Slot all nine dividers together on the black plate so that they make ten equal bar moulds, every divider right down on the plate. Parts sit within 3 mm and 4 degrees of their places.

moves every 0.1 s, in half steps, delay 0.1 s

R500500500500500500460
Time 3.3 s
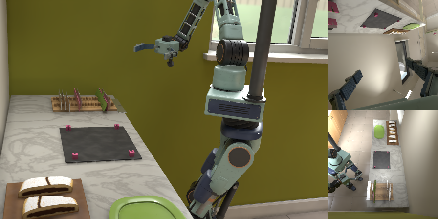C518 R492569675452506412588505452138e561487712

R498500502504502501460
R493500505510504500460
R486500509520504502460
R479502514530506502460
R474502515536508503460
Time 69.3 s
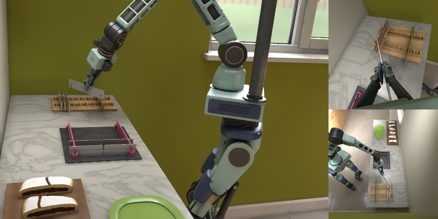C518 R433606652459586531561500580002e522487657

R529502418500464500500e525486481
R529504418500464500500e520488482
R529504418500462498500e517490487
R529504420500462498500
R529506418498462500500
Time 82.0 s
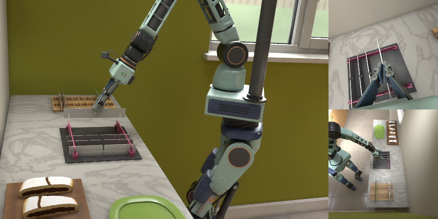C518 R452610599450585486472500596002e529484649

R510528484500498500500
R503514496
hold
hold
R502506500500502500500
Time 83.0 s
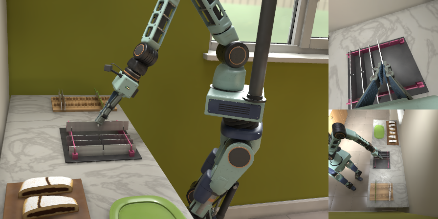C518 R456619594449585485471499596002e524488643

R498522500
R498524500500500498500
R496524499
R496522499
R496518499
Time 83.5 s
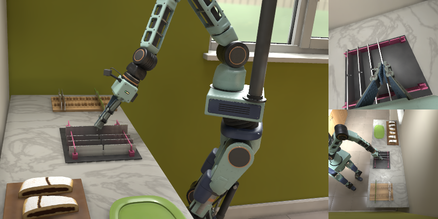C518 R455624593450585485471499596002e520491643

R498520500
R498528500
R498532500
R500524500
hold
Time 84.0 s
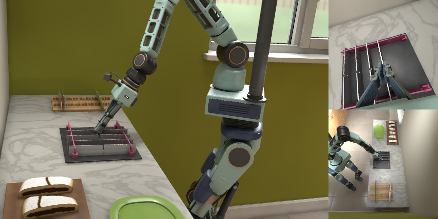C518 R455627593449585485470499595002e517494643

hold
R500508500
R500500500501500496510
R500498500500500498504
hold
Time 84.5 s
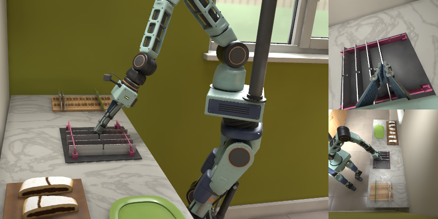C518 R455628593450585485470499595005e518494643

hold
R500496502
R500474500
R499450506500502500500
R484440529500506500500
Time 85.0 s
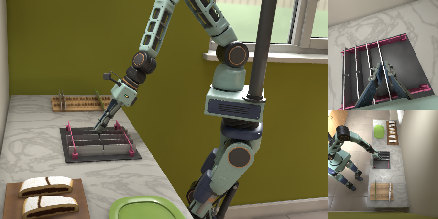C518 R455625593450585485470499595010e520492643

R465444558500512498500
R452458574498522498500
R449472577498532500503
R454484574500538500500
R456488573502540500497
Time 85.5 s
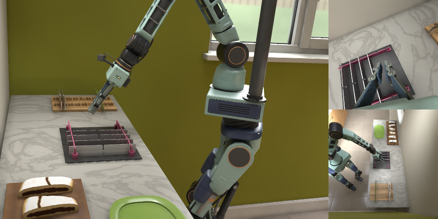C518 R446612608448585493486500599012e527485648

R457490571502540500500
R457492571500540502500
R457494571500540502500
R457494571500540500500
R457496571500540500500
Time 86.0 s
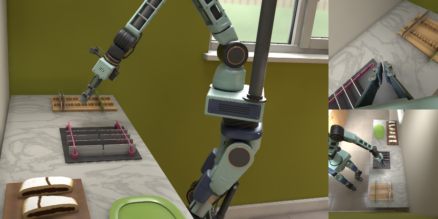C518 R434610627449585512523500597007e523487651

R457496569500538502500
R457498571502538502500
R457498571502540500500
R457500569500540500500
R457500571500538502500
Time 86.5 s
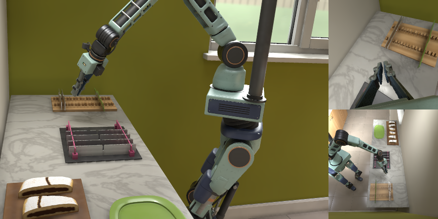C518 R422609646457585530557499582007e515494654

R457502571500538502500
R459502569500538502500e461544502
R457504569500540500500e459550502
R457506569502538500500
R454508572502538502500
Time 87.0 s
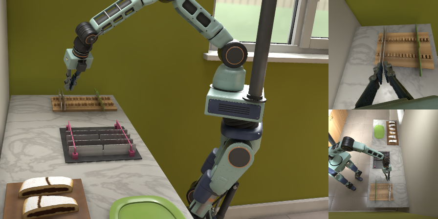C518 R410610665471585543583500556007e504506656

R453512576502536502500
R451516578500528502500
R454522572500516502500
R467522550502506502500
R480518526
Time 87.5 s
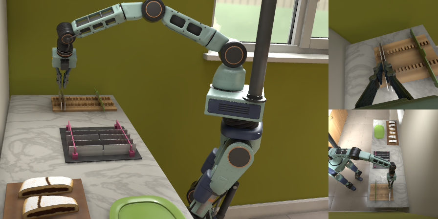C518 R398614686485585550595500530007e492526661

R490510508
hold
hold
hold
R500500500
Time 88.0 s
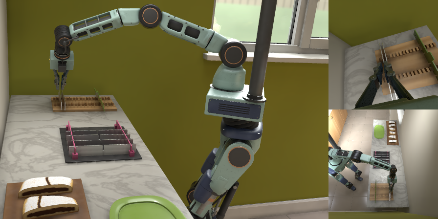C518 R396617689484585551596500530007e491531662

R498502500
R490506498498500500500
R485514495496500499500
R489524496496500497500
R496530499496500497500
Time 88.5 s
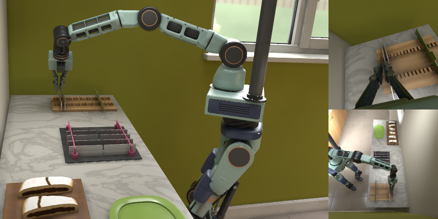C518 R394618688484586549596500530007e490534662

R498526500
R498518500
R496508497
R493504496
R491504496
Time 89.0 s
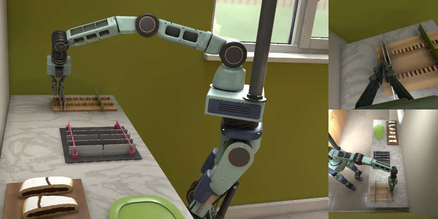C518 R393623688485586548596500530007e488540662

R491504496
R491504496
R493502496
R495494497
R500484498
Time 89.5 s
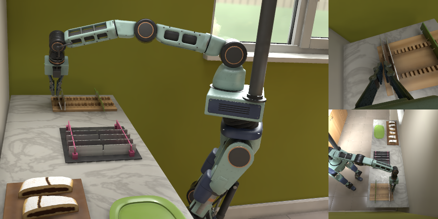C518 R391623688486586548596500529007e487546661

R518476504502500502500
R539476510504500503500
R547488510e525412505
R540502506502498500500e520440502
R522506505e510472500
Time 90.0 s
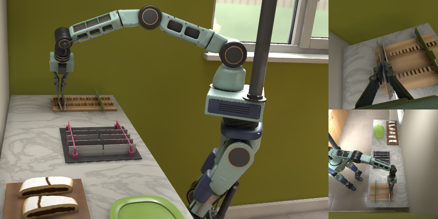C518 R397619689484585549595501530007e491530662

Re502494500
hold
hold
R500500500500502500503
hold
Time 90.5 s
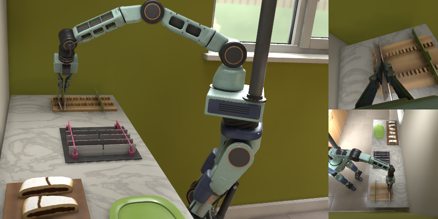C518 R400620689484585550595500531007e492527662

hold
R500506498
R498516498500500498500
R500530498
R502538498
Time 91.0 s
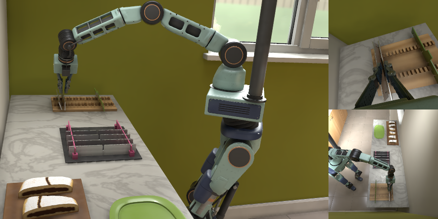C518 R400621689484585550595500530010e492528662

R502532500
R500522500
R500512500
hold
hold
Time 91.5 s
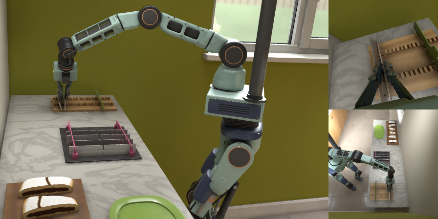C518 R400628689485585550595499530010e490532662

R500498500500500500490
hold
hold
R500500500
hold
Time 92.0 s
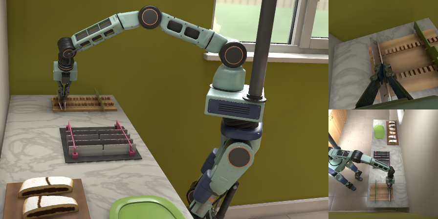C518 R400628689485585550595499530002e490532662

hold
R500498500
R500486500
R500468500
R502450500
R505438497
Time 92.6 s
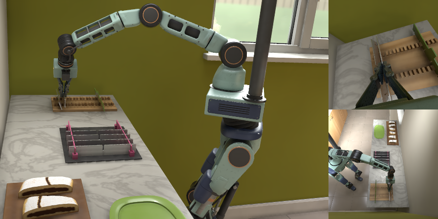C518 R400624689485585550595500530002e491530662

R515432479500498500500
R527434457500494500500
R537446438500482500500
R541466433500470498500e547420479
R540480435500464498500
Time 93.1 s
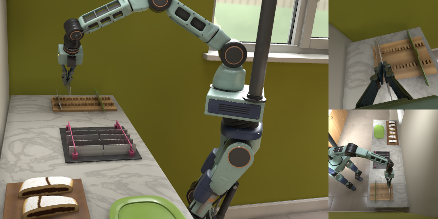C518 R406608679479585548592500539002e498514661

R539486441500464500500
R536490444500464500500
R535492442500464498500
R535494442500464498500
R535496442498464498500
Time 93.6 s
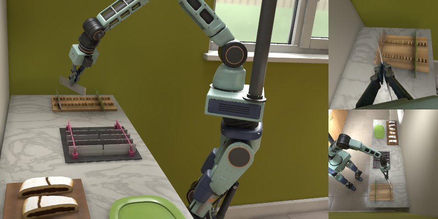C518 R416605662464585539573500568002e511498657

R534498444498464500500
R535500442500464500500
R537500440500464500500
R537502442500464498500
R534502444500464498500
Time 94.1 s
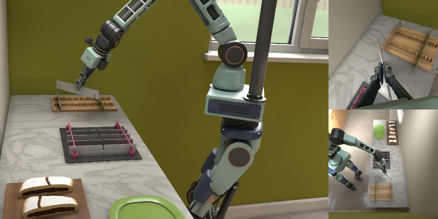C518 R426604647453585524546500589002e520489657

R535504442500464500500
R535506440498464500500
R535506442498464498500
R535508442500464498500
R536510444500464500500
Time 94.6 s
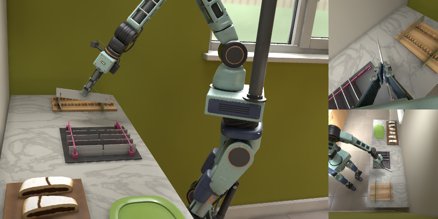C518 R435605631448585507513500599002e527484656

R537512440500462500500
R537514442500464500500e513496488
R537518438500464500500e508498481
R541524433500466500500
R540532437500476498500
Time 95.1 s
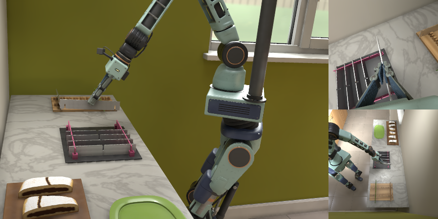C518 R445609615448585489479500598002e530483653

R536542446500486498500
R522538464
R510528484498498500500
R503512496
R502504500
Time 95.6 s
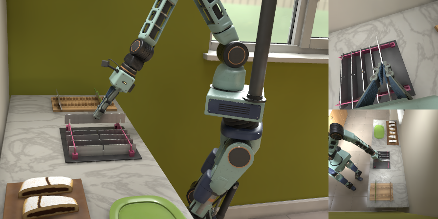C518 R452618604450585484470500595002e526486648

hold
R500500500
hold
R502506500
R504514503
R502516502
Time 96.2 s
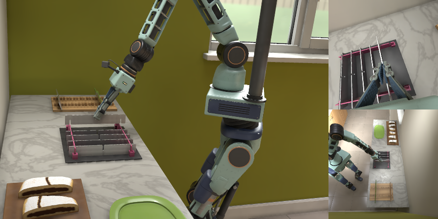C518 R452619604450585484469500595002e525486649

R500516500
R498518500
R498520500
R498522500
R496522499
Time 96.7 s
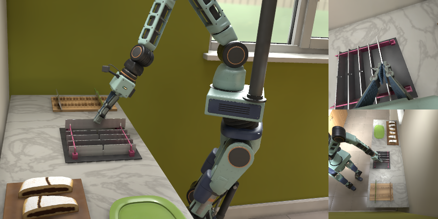C518 R452623605450585484470500595002e520489651

R496520499
R496520499
R498520500
R498524500
R498530500
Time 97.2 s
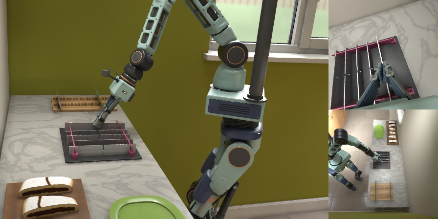C518 R452626604449585483470500595002e517492652

R500528500
R500518500
hold
hold
R500508500
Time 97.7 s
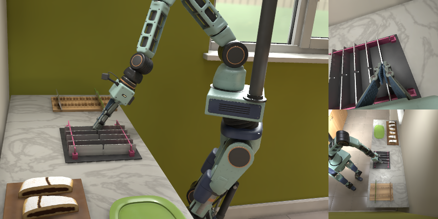C518 R452629604449584483470501595002e514495653

R500502500502500498510
R500500500502500498504
hold
hold
R500494500
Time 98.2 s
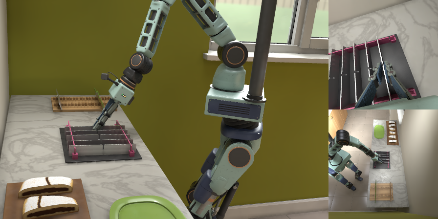C518 R452629604450585484470500595010e515494652

R500466500
R497438505
R482430527500506500500
R465440552500514500500e549466490
R450454565498524500500
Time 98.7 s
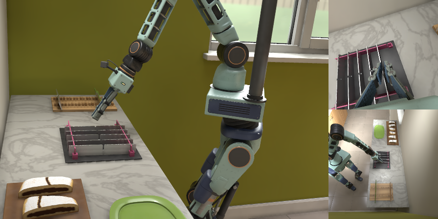C518 R449617608449585486473500596010e524487649

R451472567498534500500
R456486564500538500500
R458490563502540500500
R456490562500540500500
R459490559500538500500
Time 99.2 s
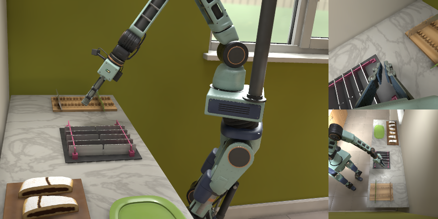C518 R437611626447585502505500600010e526485651

R459494561500540500500
R456494562500540500500
R456496562500538500500
R459496561502538502500
R458498563502540502500
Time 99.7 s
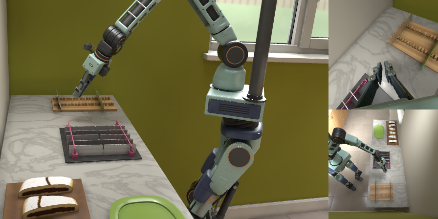C518 R425610642452585520540500592010e520490654

R457498560500538500500
R459500561500538500500e465534499
R459500559500538502500
R457500556502538502500
R459502561502538500500
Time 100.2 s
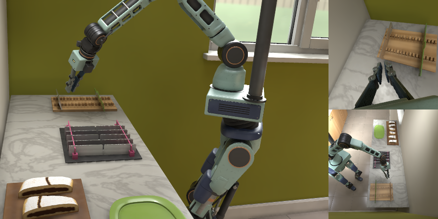C518 R414609659462585537570500571010e510498655

R459506561500538500500
R456506562500538502500
R454508564502538502500
R453510566502536502500
R453516568500528500500
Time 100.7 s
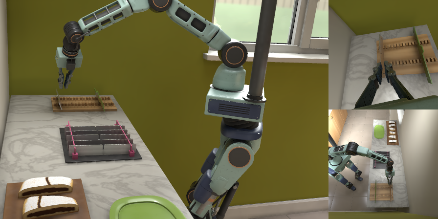C518 R402611676478585548591500541010e498514657

R453522566500518500500
R466522546502508502500
R481520525
R492508509
hold
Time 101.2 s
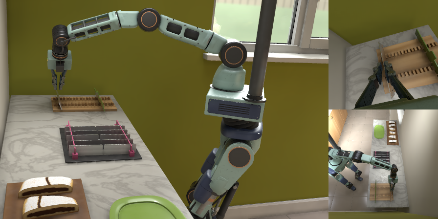C518 R394617688484585550595500530010e490534660

hold
hold
hold
R496518501
R494536501500502500500
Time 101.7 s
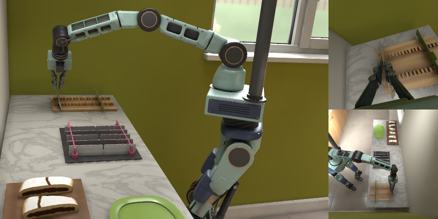C518 R393617688484585550595500531010e490534660

R496538499
R500526500
R504514501
R505510503
R509508504
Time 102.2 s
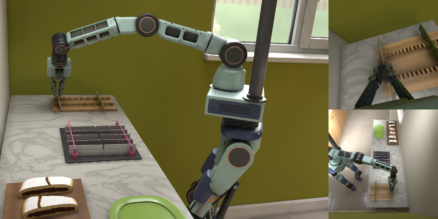C518 R393624688484585551595500530010e488540660

R513510505e507478497
R511516504
R504522499
R500522500
R498514500
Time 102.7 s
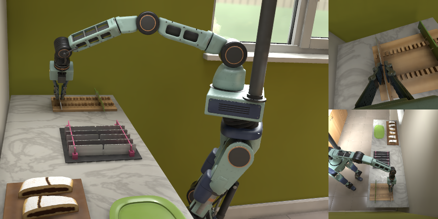C518 R396629689484585551595500530010e489537660

R500506500
hold
hold
R500500500500500500490
hold
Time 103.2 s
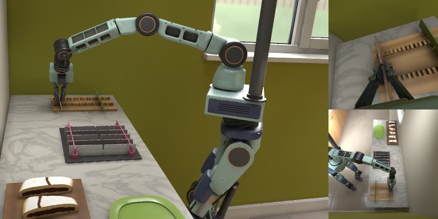C518 R395630689484585551595500530010e488539660

hold
hold
hold
hold
R500498500
R500486500
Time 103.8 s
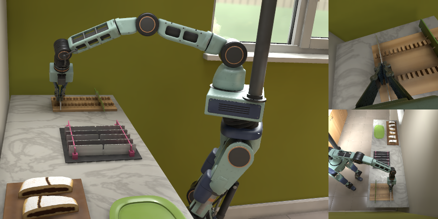C518 R395630689484585551596500530002e488539660

R500468500
R500450500
R503438496
R517430477500496500500
R533426458500488500500
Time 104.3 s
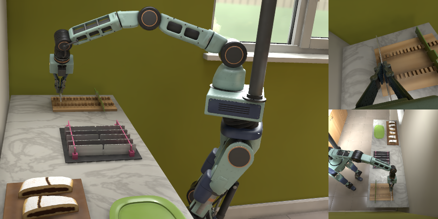C518 R396619688484585550595500530002e490533661

R543444444500478500500
R543466440500468498500e550410484
R541482443500462498500
R540486445500462498500
R542490447498462498500
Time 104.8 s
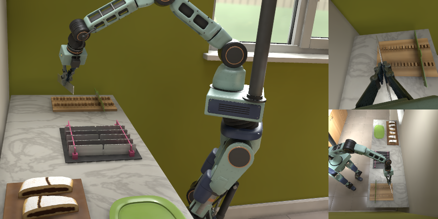C518 R407607673470584545584500555002e502508657

R540494445498462498500
R538496447500462500500
R538496447500462500500
R540498445500462498500
R540500447500462498500
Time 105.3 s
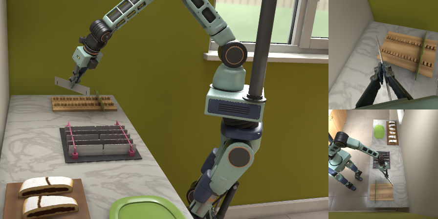C518 R417606658456584531558500581002e514494657

R538502445498462498500
R538504445498462498500
R538504445500460500500
R538506445500462500500e528480492
R540508445500462500500
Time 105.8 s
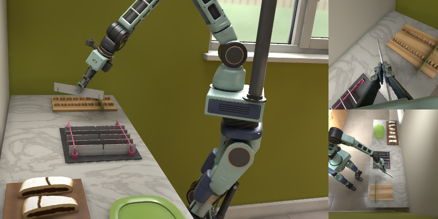C518 R428606643448585513525500597002e523487658

R540510447500462500500
R540512447500460498500
R538514445500460498500
R538516445500462500500
R541520443500464500500
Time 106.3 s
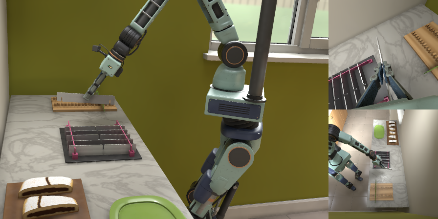C518 R438609629447585494489500599002e528483656

R537524452500474500500
R530528463500486498500
R527530467500490500500
R520528474500492500500
R512526482498496500500
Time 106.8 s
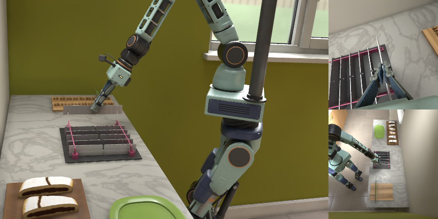C518 R447616617449585485471500596002e527484654

R507522487
R503512496
R500502500
hold
hold
R500506502
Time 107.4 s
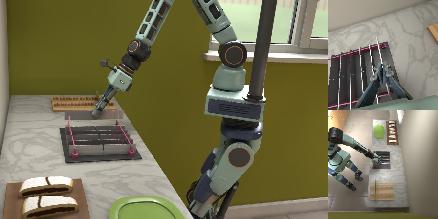C518 R449620615450585484470500595002e523487657

R502514502498498500500
R502518502
R500516502
R500516498
R498520500
